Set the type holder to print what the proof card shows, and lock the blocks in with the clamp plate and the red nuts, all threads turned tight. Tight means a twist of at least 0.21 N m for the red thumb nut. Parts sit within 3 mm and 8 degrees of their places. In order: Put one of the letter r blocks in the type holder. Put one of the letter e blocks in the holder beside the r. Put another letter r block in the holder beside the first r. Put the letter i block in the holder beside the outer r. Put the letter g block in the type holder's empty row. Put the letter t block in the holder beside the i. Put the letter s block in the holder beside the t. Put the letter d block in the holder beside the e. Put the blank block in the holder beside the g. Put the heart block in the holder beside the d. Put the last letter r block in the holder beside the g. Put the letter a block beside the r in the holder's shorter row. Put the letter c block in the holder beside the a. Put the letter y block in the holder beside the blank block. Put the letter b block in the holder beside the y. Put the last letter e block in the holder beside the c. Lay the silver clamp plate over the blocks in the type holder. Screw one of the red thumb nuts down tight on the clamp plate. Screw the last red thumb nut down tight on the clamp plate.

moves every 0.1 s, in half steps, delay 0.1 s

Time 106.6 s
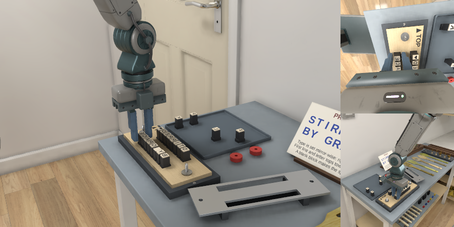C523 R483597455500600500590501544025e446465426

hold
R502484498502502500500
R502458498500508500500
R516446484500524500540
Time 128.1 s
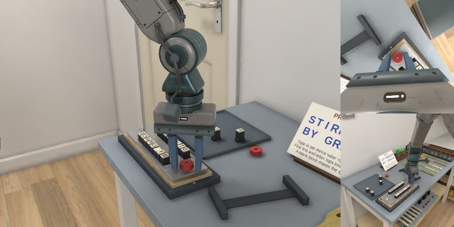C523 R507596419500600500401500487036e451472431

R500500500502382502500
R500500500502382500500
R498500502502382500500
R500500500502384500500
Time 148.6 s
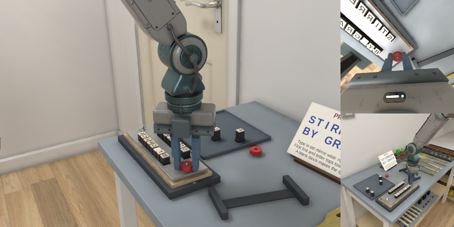C523 R507597419501600501591499458025e455470403

R496502496498620504500
R496502496498620504500
R496502496498622504500
R496502496500622502500
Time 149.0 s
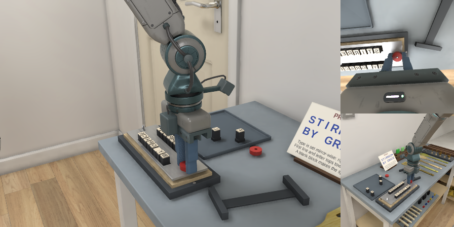C523 R507597419501600500524500403025e454469413

R496502496498622502500
R496502496498622502500
R496502496500622502500
R497502494500622502500
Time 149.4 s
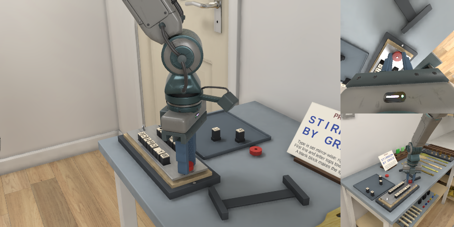C523 R507597419501600500439501421025e452470422

R499502494498620502500
R499502494498620502500
R499502494498622502500
R499502494498620502500
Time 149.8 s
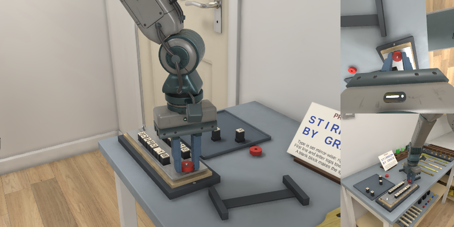C523 R507597419501600501400501498025e451472432

R499502494498604502500
R499502494498580502500
R501502494498548500500
hold
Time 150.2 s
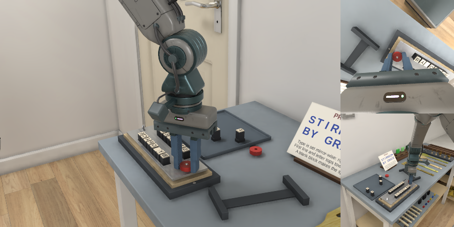C523 R507597419500600501414500551025e450474438

R500502496498508500500
hold
R500502496498506500513
hold
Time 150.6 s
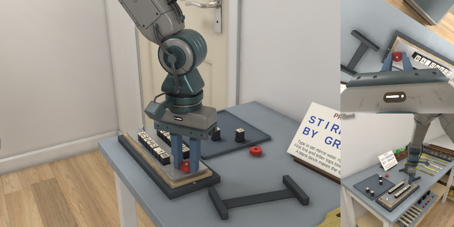C523 R507597418500600500416500554038e450475438

hold
hold
R500496500500498500500
R502476502500490500500
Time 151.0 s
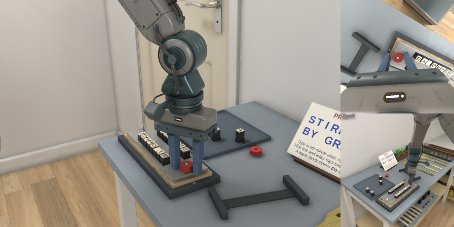C523 R507597418500600500416500554038e450475439

R506458505500476500500
R519462512500444500500
R532478522500416502500
R539490527500404502500
